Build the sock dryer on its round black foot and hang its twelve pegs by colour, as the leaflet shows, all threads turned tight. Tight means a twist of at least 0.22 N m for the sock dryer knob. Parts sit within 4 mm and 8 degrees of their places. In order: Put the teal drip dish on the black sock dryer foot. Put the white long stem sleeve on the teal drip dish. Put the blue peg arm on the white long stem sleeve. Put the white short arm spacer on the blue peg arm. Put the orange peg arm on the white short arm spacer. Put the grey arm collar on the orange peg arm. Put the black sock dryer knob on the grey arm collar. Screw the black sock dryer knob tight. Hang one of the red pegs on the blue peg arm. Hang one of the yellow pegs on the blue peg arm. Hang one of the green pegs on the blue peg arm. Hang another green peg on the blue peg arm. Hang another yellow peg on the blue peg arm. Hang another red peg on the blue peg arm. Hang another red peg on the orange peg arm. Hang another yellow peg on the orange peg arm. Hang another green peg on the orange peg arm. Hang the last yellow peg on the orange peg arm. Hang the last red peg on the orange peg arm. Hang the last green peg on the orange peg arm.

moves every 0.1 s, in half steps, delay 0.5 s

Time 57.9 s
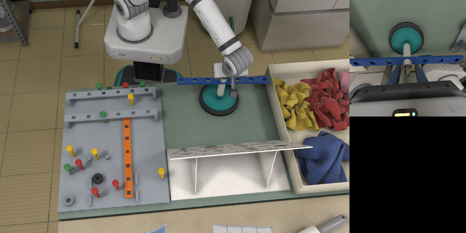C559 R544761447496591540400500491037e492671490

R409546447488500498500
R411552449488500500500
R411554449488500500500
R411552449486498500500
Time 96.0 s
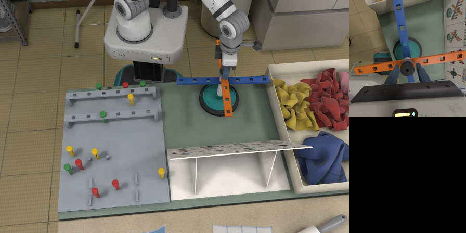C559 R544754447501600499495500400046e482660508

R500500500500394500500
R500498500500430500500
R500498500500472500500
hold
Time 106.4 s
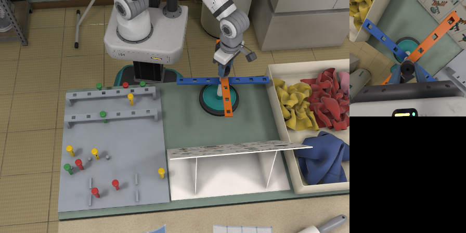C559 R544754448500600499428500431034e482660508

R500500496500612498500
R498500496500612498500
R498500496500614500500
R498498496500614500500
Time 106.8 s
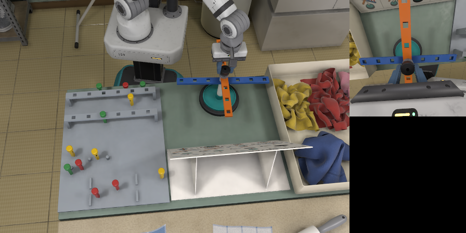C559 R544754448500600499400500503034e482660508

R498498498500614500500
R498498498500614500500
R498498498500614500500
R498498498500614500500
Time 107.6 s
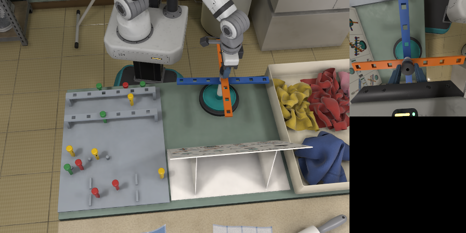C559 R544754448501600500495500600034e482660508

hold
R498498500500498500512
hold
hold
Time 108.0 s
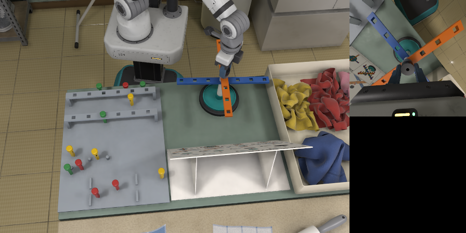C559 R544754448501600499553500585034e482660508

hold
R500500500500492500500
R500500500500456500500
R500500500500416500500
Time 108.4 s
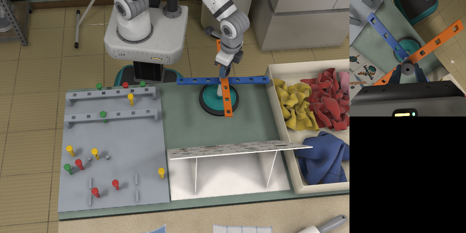C559 R544754448501600499554500584034e482660508

R500500500500392500500
R500500500500388500500
R500500500500386500500
R500500500500386500500
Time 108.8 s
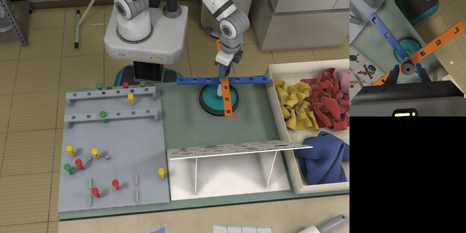C559 R544754448501600499549500587046e482660508

R500500500500386500500
R498500500500388500500
R500500500500388500500
R500500500500388500500
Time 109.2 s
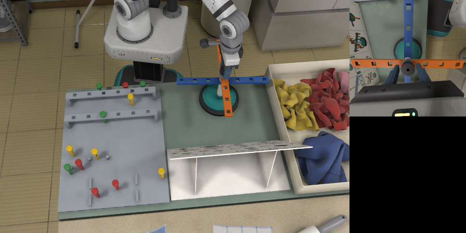C559 R544754447501600499478501598046e482660508

R500498500500386500500
R500498500500386500500
R500500500500386500500
R500500500500388500500
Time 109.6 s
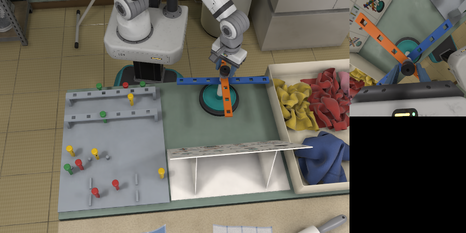C559 R544754447501600500415501553046e482660508

R500500500500388500500
R500498500500386500500
R500500500500386500500
R500500500500386500500
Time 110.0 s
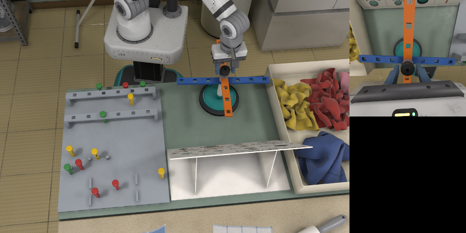C559 R544754447501600500401501486046e482660508

R500500500500388498500
R500500502500388498500
R498500500498388500500
R500500500498386500500
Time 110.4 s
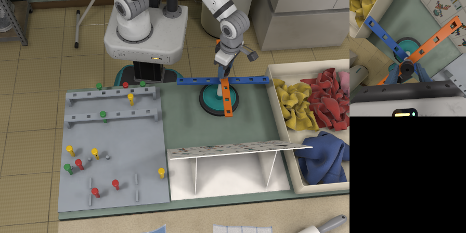C559 R544754447500600500449500414046e482660508

R500500500500386500500
R500500500500386500500
R500500500500388500500
R500498500500394500500
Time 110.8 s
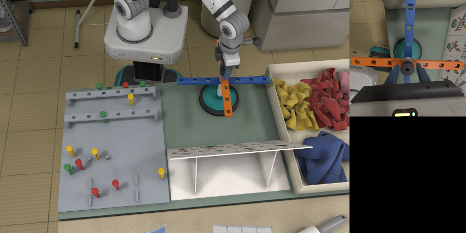C559 R544754448501600500526500403046e482660508

R500498500500432500500
R500500500498472500500
hold
R500500502500500500460
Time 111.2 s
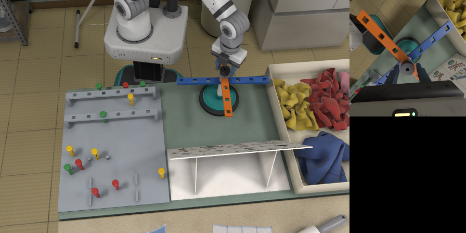C559 R544754447501600500587499451046e482660508

R500500500500500500460
R500500500500500500460
R500500500500500500461
hold
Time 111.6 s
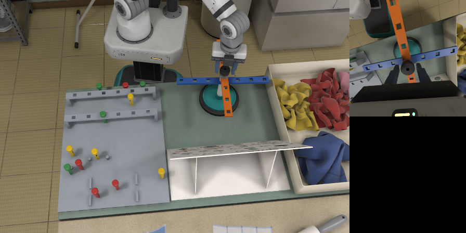C559 R544754447501600499599499490046e482660508

hold
R500498500500508500500
R500498500500544500500
R500498500500586500500
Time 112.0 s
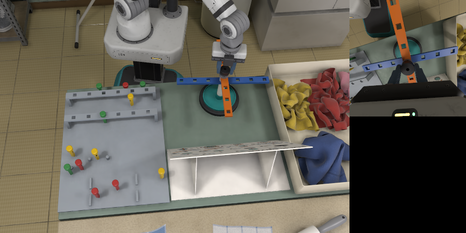C559 R544754447501600499599499490035e482660508

R500498500500608500500
R500498500500612498500
R500498500500614498500
R500498500500614498500
R500498500500614498500
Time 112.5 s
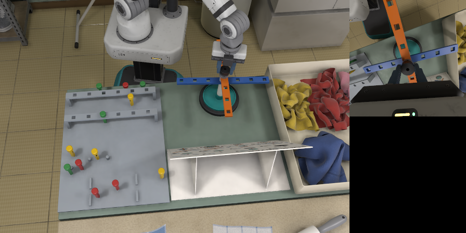C559 R544754447500600499598499479035e482660508

R502498500500612498500
R502498498500612500500
R502498498500614500500
R502498498500614498500
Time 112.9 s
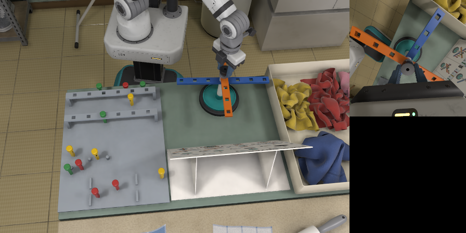C559 R544754448500600499555499416035e482660508

R502498498500614498500
R500498498500614498500
R500498498500614498500
R500498496500612500500
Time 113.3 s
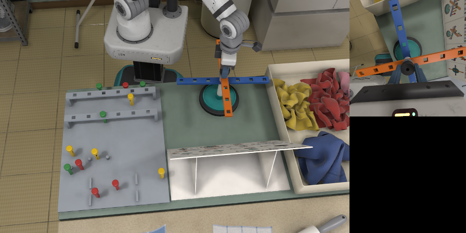C559 R544754448500600499489499401035e482660508

R500498496500612500500
R500498496500614500500
R500498496500614500500
R498498496500614500500
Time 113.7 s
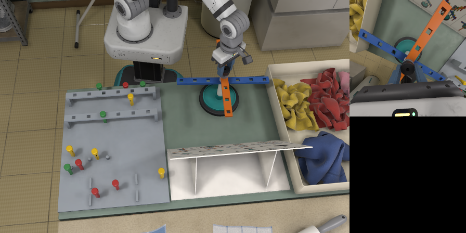C559 R544754448500600499421500439035e482660508

R498498496500614500500
R498498496500614500500
R498498498500614500500
R498498498500614500500
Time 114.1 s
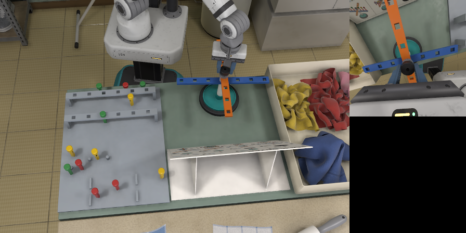C559 R544754448500600500403501523035e483660508

R498498498500612500500
R498498498500612500500
R498498498500606500500
R498496498500570500500
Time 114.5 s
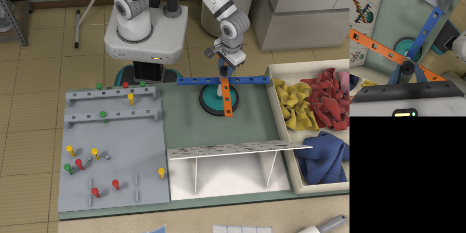C559 R544754448501600499449501586035e483660508

hold
R498496500500506500500
hold
hold
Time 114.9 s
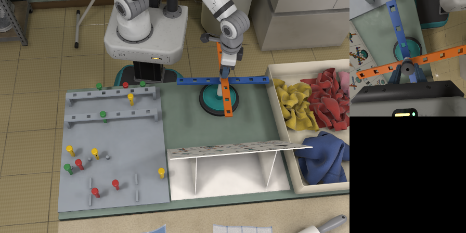C559 R544754448501600499525500597035e483660508

hold
R498496500500498500511
hold
hold
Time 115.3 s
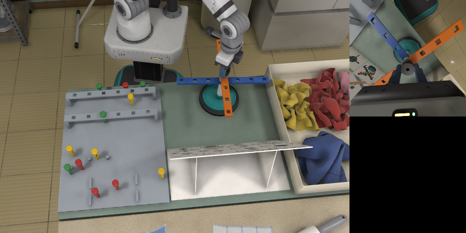C559 R544754448501600499554500584035e483660508

hold
R500502500
hold
R500500500500476500500
R500500500500434500500
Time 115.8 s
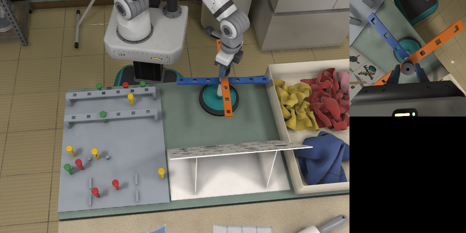C559 R544754448501600499553500585045e482660508

R500500500500402500500
R500500500500388500500
R500500500500386500500
R500500500500386500500
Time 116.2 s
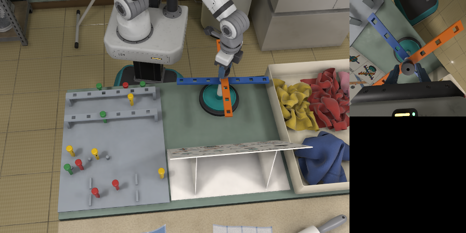C559 R544754447501600499552500585046e482660508

R500500500500388500500
R500500500500388500500
R500498500500386500500
R500498500500386500500
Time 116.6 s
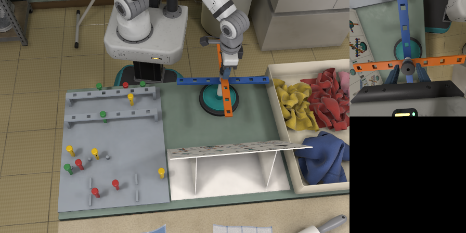C559 R544754447501600499487501599046e482660508

R500500500500386500500
R498500500500388500500
R498500500500388500500
R500498502500386500500
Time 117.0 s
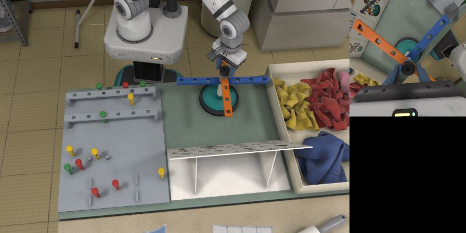C559 R544754447501600499421501561046e482660508

R500500502500386500500
R500500500500386500500
R500500500500388500500
R500500500500388500500
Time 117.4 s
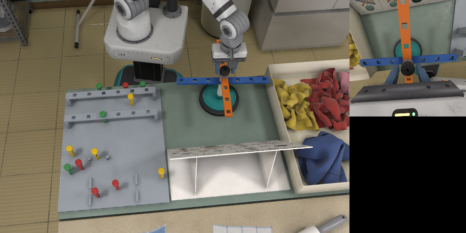C559 R544754447501600499400501495046e482660508

R500500500498386500500
R500500500498386500500
R500498500500386500500
R500500500500388500500
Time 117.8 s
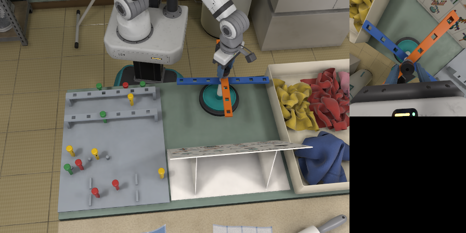C559 R544754448501600500441500419046e482660508

R500500500500388500500
R500500500500386500500
R500498500500386500500
R500500500500386500500
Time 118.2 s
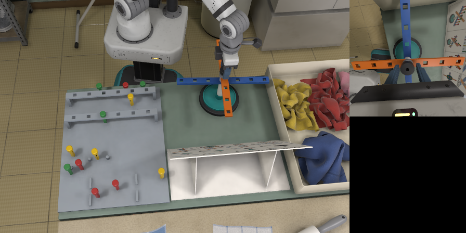C559 R544754448501600499517499401046e482660508

R500500500500410500500
R500500500500454500500
hold
hold
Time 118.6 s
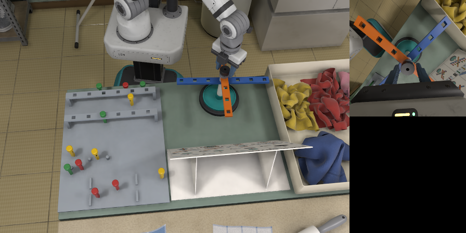C559 R544754448501600500576499435046e482660508

R500500500500500500460
R500500500500500500460
R500500500500500500460
R500498500500500498460
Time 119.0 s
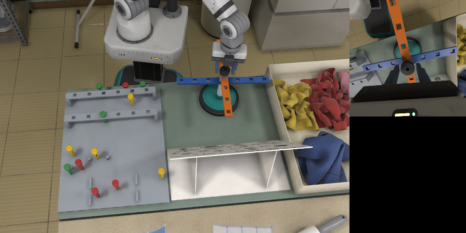C559 R544754447500600500599500489046e483660508

R500498500500500500464
hold
R500498500500524500500
R500498500500566500500
R500498500500600500500
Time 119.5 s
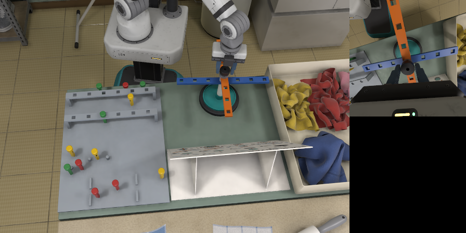C559 R544754447500600500599500490036e483660508

R500498500500612500500
R500498500500612500500
R500498500500612500500
R500498500500614500500
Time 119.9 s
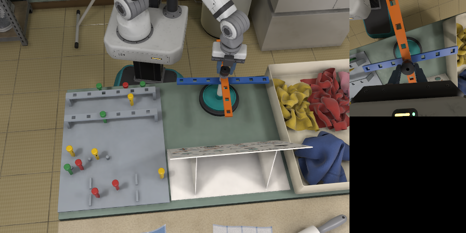C559 R544754447501600500599499485035e483660508

R502498500500614500500
R502498500500614500500
R502498498500612500500
R502498498500612500500
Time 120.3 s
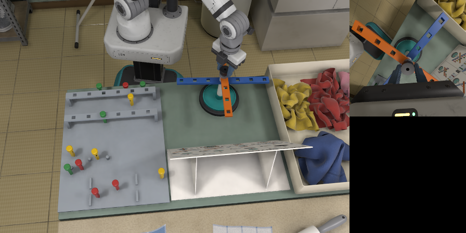C559 R544754447501600500570499429035e482660508

R502498498500614500500
R502498498500614500500
R500498498500614500500
R500498496500614500500
